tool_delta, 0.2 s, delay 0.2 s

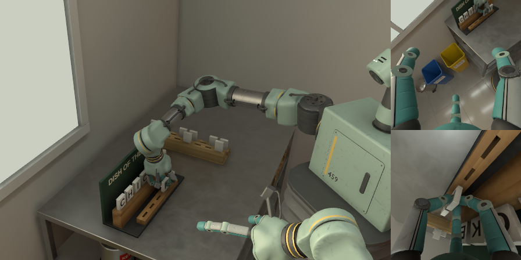R -58 921 1087, 19 94 29, -90 4 43, 10, tips 0 -17 146, 9 7 145, -8 7 146. L 113 628 558, -58 65 49, 61 -5 79, 142, tips 0 82 147, 71 -41 147, -71 -41 147. Base. Camera 991, 3 54 84, 100 -6 0

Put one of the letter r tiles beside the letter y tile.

R502500503500498500490t500506497i498497498m503496498 L500501499500500500500 B500500500
